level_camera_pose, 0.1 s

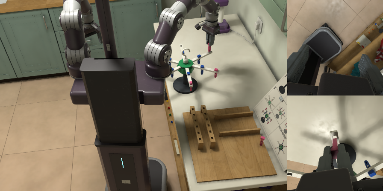R 306 1127 1636, 0 100 -1, 55 -1 -83, 13. L -379 1090 1641, 0 100 0, 82 0 58, 94. Base. Camera 1363, -5 68 73, 100 7 0
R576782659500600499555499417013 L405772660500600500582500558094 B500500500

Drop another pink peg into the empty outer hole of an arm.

R577785659500600499555499417000
